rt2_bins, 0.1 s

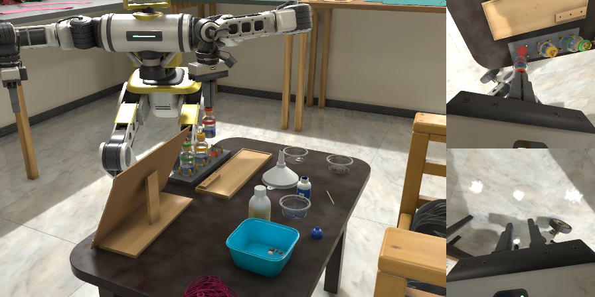R 361 -339 173, 0 -1 -100, -86 -51 0, 30. L 306 226 176, 0 0 -100, 66 -75 0, 2. Base. Camera 1608 360 586, -92 -7 -39, -7 100 -1

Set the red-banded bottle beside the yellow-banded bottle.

0 128 128 128 128 128 128 185 131 131 125 128 128 128 255 128 128 128
